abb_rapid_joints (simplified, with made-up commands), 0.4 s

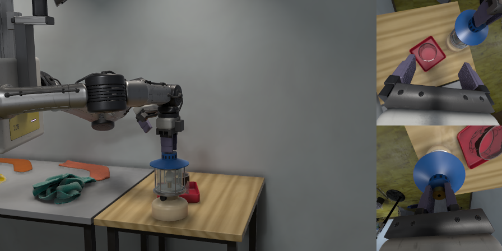R joints 95 3 -99 77 97 -83 87, 538 77 235, 0 0 -100, 24 97 0, 25. L joints 36 57 -25 130 -114 80 17, 472 261 275, 52 -37 -77, -58 -82 0, 94. Torso joints 337. Base. Camera 718 -1336 562, -8 98 -18, 100 8 -1
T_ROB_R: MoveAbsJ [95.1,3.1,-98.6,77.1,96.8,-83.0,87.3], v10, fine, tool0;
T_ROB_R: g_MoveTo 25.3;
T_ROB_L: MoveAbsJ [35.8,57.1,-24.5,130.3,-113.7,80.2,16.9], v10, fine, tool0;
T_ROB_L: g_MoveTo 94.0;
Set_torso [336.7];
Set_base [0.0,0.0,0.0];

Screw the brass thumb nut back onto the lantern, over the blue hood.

T_ROB_R: MoveAbsJ [96.3,2.7,-101.1,77.0,98.5,-81.1,139.3], v30, fine, tool0;
T_ROB_R: g_MoveTo 0.0;
T_ROB_L: MoveAbsJ [35.5,57.2,-24.6,130.3,-113.9,79.9,16.8], v10, fine, tool0;
Set_torso [338.9];
Set_base [0.0,-0.1,0.0];
